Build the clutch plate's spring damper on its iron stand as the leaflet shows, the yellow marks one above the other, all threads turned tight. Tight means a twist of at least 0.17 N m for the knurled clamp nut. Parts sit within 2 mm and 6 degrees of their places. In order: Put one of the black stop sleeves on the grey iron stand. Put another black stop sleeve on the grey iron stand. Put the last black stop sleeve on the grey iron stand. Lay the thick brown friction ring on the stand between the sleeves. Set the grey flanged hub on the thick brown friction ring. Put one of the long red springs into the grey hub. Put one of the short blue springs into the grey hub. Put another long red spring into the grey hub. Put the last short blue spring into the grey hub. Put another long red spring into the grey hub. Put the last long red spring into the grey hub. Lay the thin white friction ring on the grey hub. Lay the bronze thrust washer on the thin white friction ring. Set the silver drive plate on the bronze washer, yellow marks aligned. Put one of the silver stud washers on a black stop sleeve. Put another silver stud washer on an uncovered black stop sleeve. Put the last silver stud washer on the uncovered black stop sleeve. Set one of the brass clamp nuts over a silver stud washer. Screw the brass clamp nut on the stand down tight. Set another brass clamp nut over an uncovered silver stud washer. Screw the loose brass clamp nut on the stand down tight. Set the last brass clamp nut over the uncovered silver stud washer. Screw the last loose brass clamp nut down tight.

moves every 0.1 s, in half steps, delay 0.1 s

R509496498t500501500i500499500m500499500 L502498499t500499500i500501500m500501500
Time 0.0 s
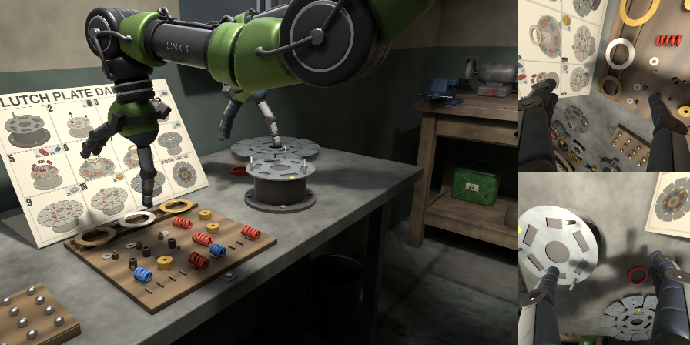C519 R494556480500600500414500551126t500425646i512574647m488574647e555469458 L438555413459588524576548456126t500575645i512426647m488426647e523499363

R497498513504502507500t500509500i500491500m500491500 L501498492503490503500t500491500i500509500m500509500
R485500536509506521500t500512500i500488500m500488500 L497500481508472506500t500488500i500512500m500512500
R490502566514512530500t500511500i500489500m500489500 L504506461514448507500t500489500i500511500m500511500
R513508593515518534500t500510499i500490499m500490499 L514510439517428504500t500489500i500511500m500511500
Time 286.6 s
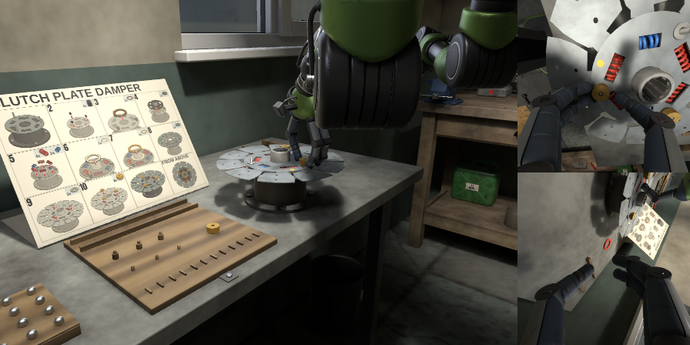C519 R573547522417552481461420454026t500477646i512521647m488521647e603511438 L525561456501600500444501583034t500525646i512475647m488474647e528511355

L479450478502496501500
L451456458500484500500
L423472436500474500500
L405484424500468500500
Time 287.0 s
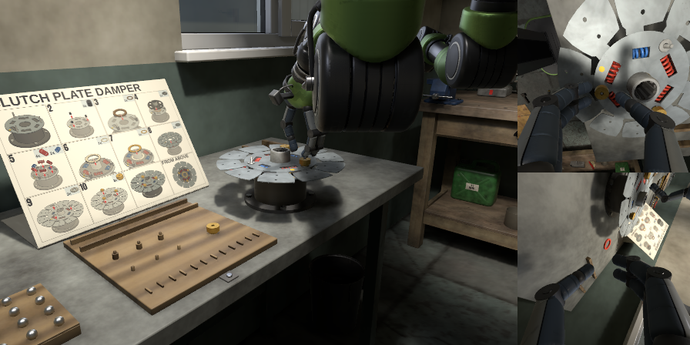C519 R573547522416552481461420454026t500477646i512521647m488521647e603511438 L521554452501600501441500581033t500525646i512475647m488475647e528511353

L397498415499466502500
L393506412499464502500
L395518414499464502500
L395528416499462502500
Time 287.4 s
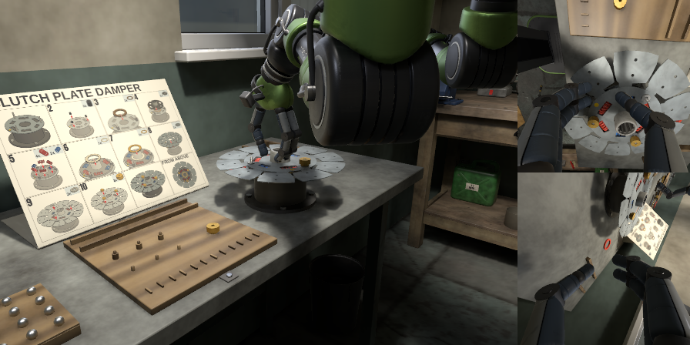C519 R573547522417552481461420454026t500477646i512521647m488521647e603511438 L505554440501600501427500569033t500525646i512475647m488475647e526512344

L400544420499464502500
L405560424500464503500
L415576430500464503500
L423588436500464503500
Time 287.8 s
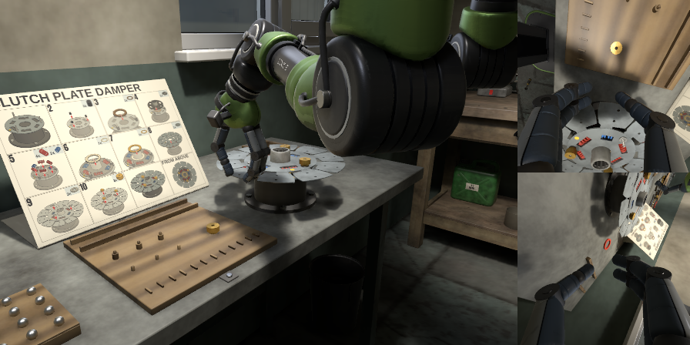C519 R573547522416552481461420454026t500477646i512521647m488521647e603511438 L489561427501600500415500553033t500525646i512475647m488475647e528512336

L437584447499468502500
L451572458499474502500
L470548473
L482528483502490501500
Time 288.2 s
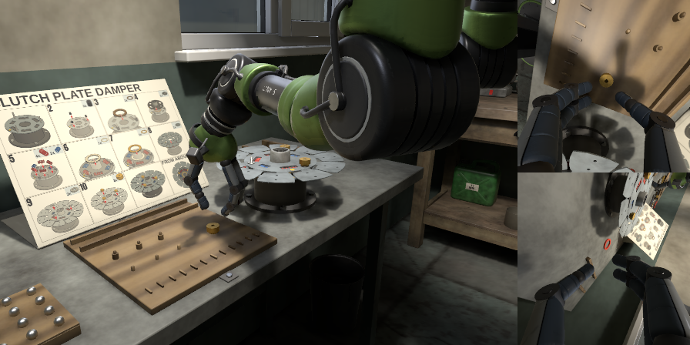C519 R573547522417552481461420454026t500477646i512521647m488521647e603511438 L479574419500600500407500537033t500525646i512475647m488475647e529512334

hold
hold
hold
hold
L498518499
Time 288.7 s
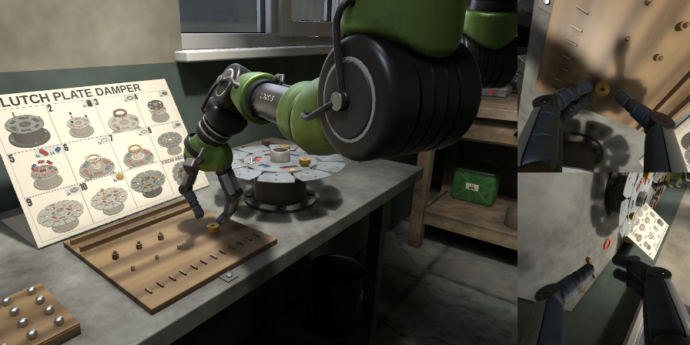C519 R573547522417552481461420454026t500477646i512521647m488521647e603511438 L477576418500600501406500534033t500525646i512475647m488475647e530512333

L498534499497500500500
L497536498
L500526497
L500514497
